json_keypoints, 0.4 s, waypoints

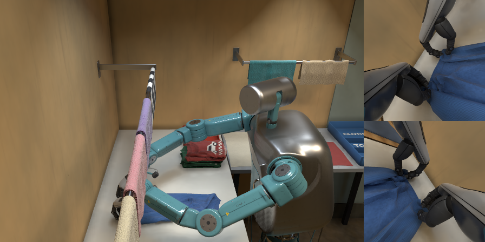R 702 -14 14, 0 0 -100, 89 45 0, 5, tips 16 40 120, 20 57 122, 4 63 123. L 700 109 14, 0 0 -100, -91 42 0, 4, tips 17 -40 121, 21 -57 123, 4 -62 123. Base. Camera 453 1142 986, 1 -89 -45, -100 -1 0
{"right": {"points": [701.5, -13.9, 134.2, 690.5, -19.6, 14.2, 712.8, -8.3, 14.2], "thumb": [16.4, 40.0, 120.4], "index": [20.4, 57.4, 122.5], "middle": [4.0, 62.6, 123.2]}, "left": {"points": [699.8, 109.1, 133.6, 688.8, 114.1, 13.6, 710.6, 104.0, 13.6], "thumb": [16.5, -40.3, 120.8], "index": [21.0, -56.8, 123.1], "middle": [4.4, -61.9, 123.2]}, "base": [0.0, 0.0, 0.000]}

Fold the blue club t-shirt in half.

{"right": {"points": [702.0, -13.4, 130.8, 687.6, -21.8, 10.9, 716.0, -7.1, 10.7], "thumb": [15.8, 33.6, 123.7], "index": [21.5, 60.2, 124.4], "middle": [4.0, 61.9, 124.1]}, "left": {"points": [700.1, 109.0, 131.0, 685.4, 115.8, 11.0, 714.7, 102.1, 11.0], "thumb": [15.1, -33.7, 123.9], "index": [21.1, -59.3, 125.0], "middle": [4.4, -61.6, 124.8]}, "base": [0.0, 0.0, -0.001]}
